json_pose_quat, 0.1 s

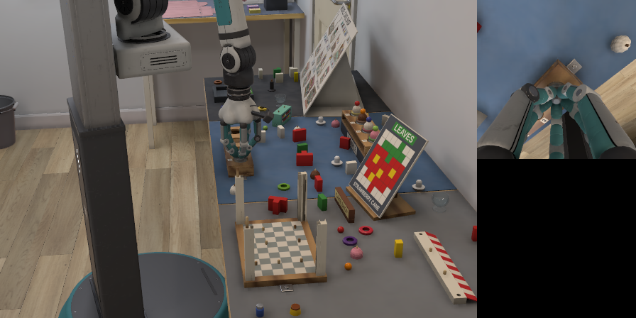R 232 -290 58, 0 0 -100, -90 43 0, 11, tips 0 -13 147, 13 -4 147, 8 11 147, -8 11 147, -13 -4 147. Base. Camera -279 -1761 756, 29 86 -42, 94 -34 -3
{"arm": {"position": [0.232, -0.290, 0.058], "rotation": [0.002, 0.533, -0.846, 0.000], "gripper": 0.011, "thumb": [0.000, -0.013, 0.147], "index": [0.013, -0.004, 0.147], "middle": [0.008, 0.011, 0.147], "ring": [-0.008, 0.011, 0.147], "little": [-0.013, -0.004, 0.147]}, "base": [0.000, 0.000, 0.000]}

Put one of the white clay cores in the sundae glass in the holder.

{"arm": {"position": [0.231, -0.290, 0.059], "gripper": 0.012, "thumb": [0.000, -0.014, 0.147], "middle": [0.008, 0.012, 0.147], "ring": [-0.008, 0.012, 0.147], "little": [-0.014, -0.004, 0.146]}}
